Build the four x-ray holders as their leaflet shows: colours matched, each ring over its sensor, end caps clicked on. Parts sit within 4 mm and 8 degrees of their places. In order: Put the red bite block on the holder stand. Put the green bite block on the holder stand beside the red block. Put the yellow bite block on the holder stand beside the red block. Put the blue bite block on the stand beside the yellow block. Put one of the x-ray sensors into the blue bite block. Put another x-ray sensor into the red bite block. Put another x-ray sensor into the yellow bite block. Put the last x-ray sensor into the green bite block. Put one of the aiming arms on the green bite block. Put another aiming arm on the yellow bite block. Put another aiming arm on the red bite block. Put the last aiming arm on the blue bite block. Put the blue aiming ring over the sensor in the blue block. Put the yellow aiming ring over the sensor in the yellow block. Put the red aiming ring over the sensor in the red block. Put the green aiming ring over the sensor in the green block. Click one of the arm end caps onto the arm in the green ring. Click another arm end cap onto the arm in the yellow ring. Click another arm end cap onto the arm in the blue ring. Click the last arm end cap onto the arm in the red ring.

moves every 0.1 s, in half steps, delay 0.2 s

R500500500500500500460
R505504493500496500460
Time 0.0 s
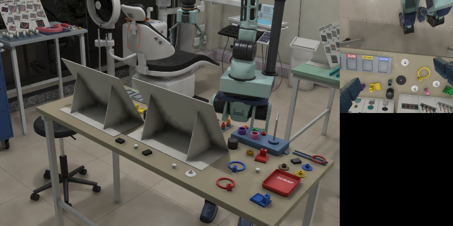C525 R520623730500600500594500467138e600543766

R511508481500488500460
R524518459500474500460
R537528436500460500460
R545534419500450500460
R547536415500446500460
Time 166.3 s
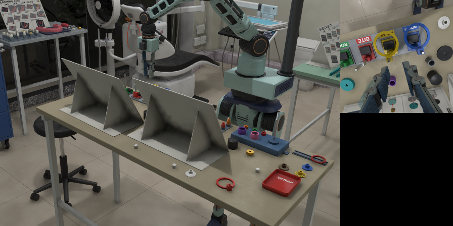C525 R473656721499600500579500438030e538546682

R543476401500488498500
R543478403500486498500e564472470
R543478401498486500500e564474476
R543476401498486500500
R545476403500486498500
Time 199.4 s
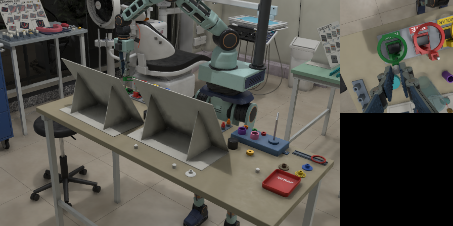C525 R438668755500600500577500436015e500552712

R500492500
hold
R500498500
hold
hold
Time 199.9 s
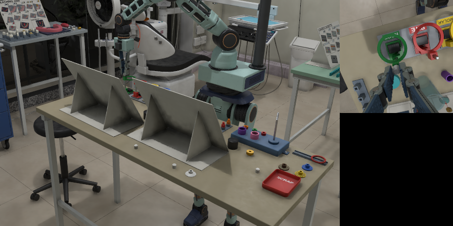C525 R438667755500600500577500436015e500552712

R500504500
R500508500500500500514
R500506500500500500512
hold
hold
hold
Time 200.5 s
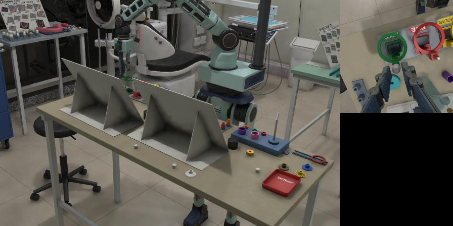C525 R438668755500600500577500436027e500552712

hold
R500486500
R500466498
R502442486500502500500
R506426469500506500503
R512436439500512500500
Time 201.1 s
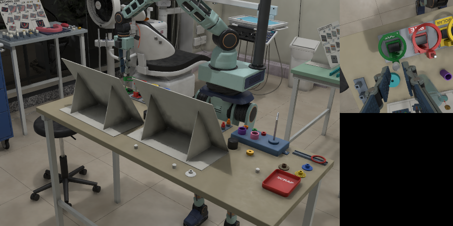C525 R438663755500600500576500435027e501551712

R516454411500518500500e545472449
R518466395500520498500e546478443
R520472394500522498500e545482447
R519474400500522500500e544484453
R517472397498520500500
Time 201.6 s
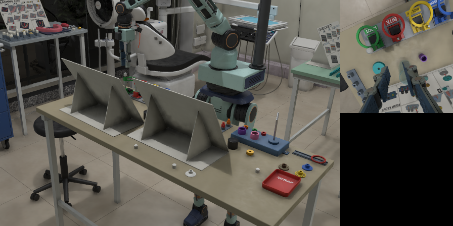C525 R442648733500600500566501425030e514542702

R518472395498520498500
R520472394500522498500
R517472397500520500500
R519474400498520500500
R519474400498520500500e535502464
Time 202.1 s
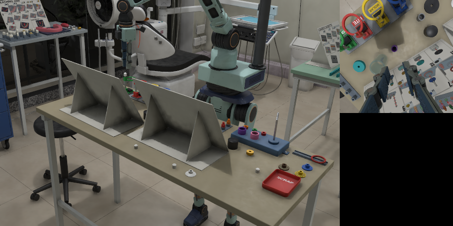C525 R447640705500600501550501413030e526538690

R518472395500522500500
R518472393500522498500
R518472395500520498500
R517474399498520500500
R520472396498520500500
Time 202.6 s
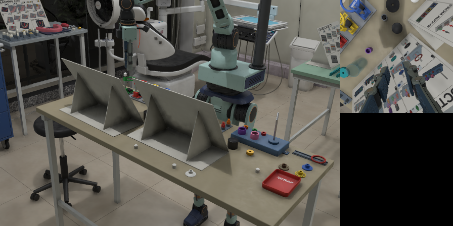C525 R453633676500600501531501405030e536538680

R519472398500520500500
R517472397500522500500
R518472395498522500500e511524463
R517476397498520500500e507528463
R518490395498520500500e501534462
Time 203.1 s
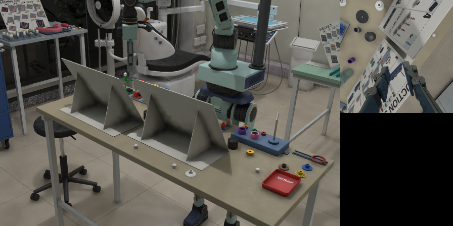C525 R458625648500600501512501401030e542542672

R517510401498520500500
R516542411498518500500
R513572427498514500500
R508592451500510502500
R504602466500506502500
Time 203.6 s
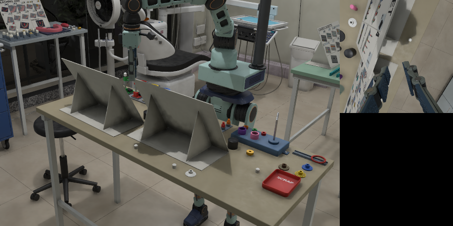C525 R463628622500600501493501400030e542552661

R504606472498506500500e498544469
R503608474498506500500e498550467
R504604472498504502500
R506604472498504502500
R503604476500506502500
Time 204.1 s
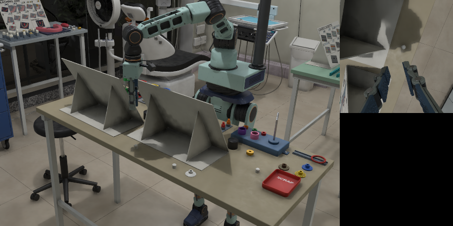C525 R465657612500600501487501401030e540565651

R503600478
R502590484498502500500e492554481
R501576490498502500500e494546485
R501550496
R500530498
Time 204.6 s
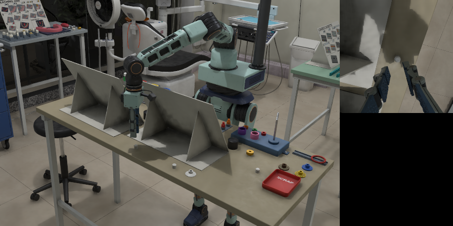C525 R466684607501600501483501401030e537580645

R500514498
hold
hold
hold
hold
R504506499
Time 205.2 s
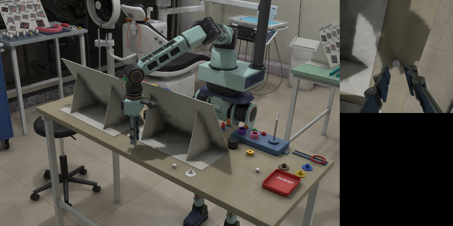C525 R466690606500600500483500401030e536584644

R508512497
R508522497
R504528499
R500524500
R500516500
R500508500
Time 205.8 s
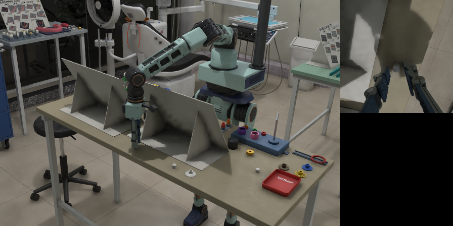C525 R467694605500600500483500401030e537586643

hold
hold
R500498500500500500477
hold
R500500500
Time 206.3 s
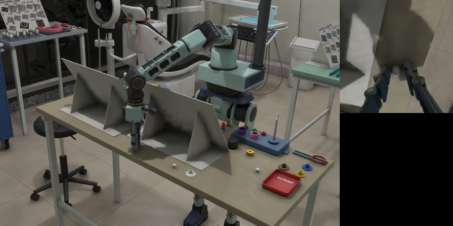C525 R467696605500600500483500401030e536588643

hold
hold
hold
hold
hold
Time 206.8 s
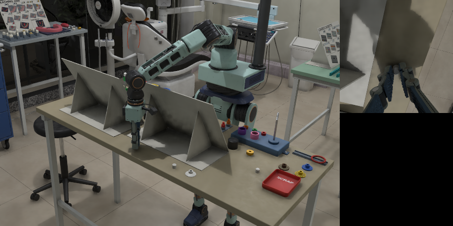C525 R467696605500600500483500401015e536588643

R500486500
R500468500
R500438500
R502416500
R502402502e517452512
R500396502e516454514
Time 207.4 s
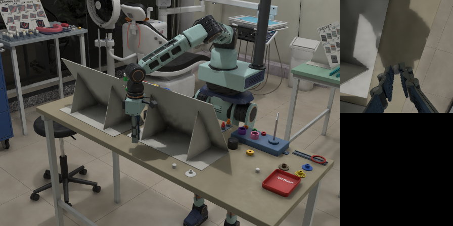C525 R467686605500600500483500401015e537583644

R499394504e512452520
R499396510500498500500e509452521
R499396520500496500500
R502402529502494498500
R502402534502492498500
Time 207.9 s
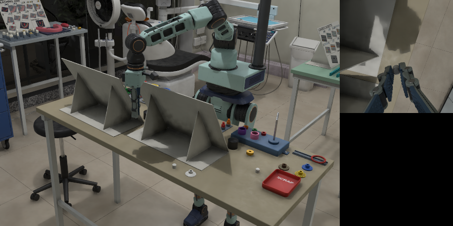C525 R467658607499600499484499401015e542569649

R501402542500488498500
R502408551500486500500
R500412559502486500500e513452536
R501430569502484498500e515456536
R501454583502480498500e515452542
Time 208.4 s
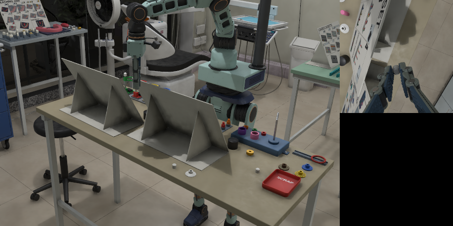C525 R467631619499600499494499400015e545553659

R502484597500476498500e516452546
R503512601500474498500
R503532599502476500500
R501542599502476500500
R502544597502476500500
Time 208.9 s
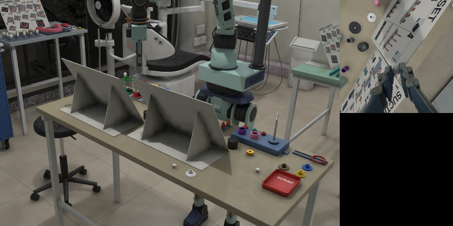C525 R468625643500600499515499401015e549540671

R501546599502476500500
R504544597502476500500
R504544597502476500500e490486531
R502542595500476500500e486490526
R502542595500476500500
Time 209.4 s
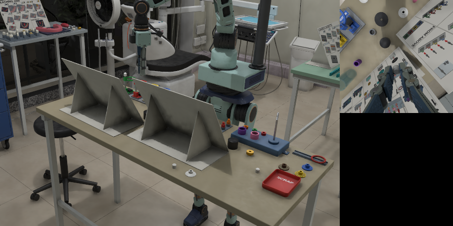C525 R468637670500600500538500407015e548533682

R502542597502476500500
R504544597502476500500
R504544595500476500500
R502542595500476500500
R502542595502476500500
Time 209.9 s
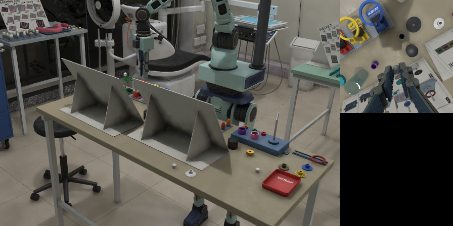C525 R469649697500600500558500418015e542531690

R502542593502478500500
R501536583502480500500
R501530567500482500500e468510516
R503520543500488500500
R501510526502494500500
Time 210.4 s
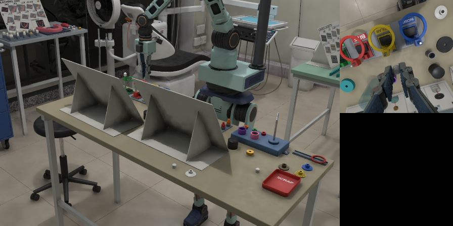C525 R469660721500600500574499432015e531532698

R500504512
hold
hold
R500500500
R500500502
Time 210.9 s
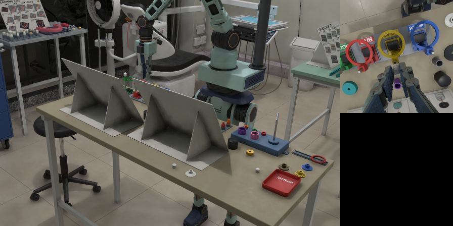C525 R469663726500600500576500435015e528533700

R505502509
R510506513
R509508509
R504510502
R500512500
R498514500
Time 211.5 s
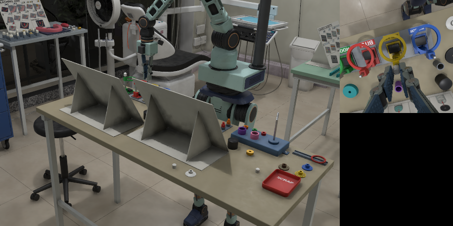C525 R471664728500600500576500435015e528533701

R498518500
R496520498
R497514496
R500508498
R502502500
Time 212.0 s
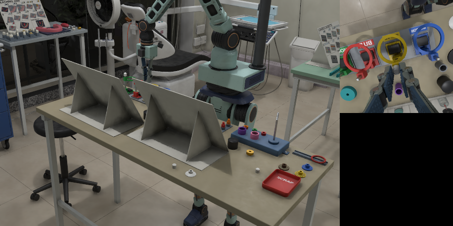C525 R470668728500600500576500435015e525535700

R502494500500500500500
R500492500
hold
hold
hold
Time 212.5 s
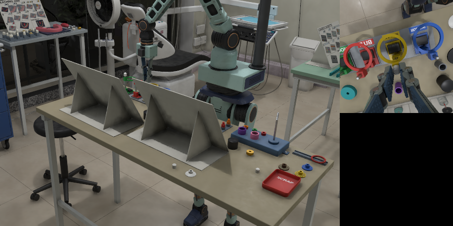C525 R470667728500600500576500435015e526534701

R500504500
R500508500500500500514
R500506500500500500512
hold
hold
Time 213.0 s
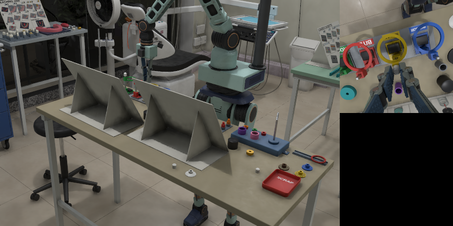C525 R470668728500600500576500435017e525535700

hold
hold
R500484500
R502466498
R510450487
R520442470500500500503
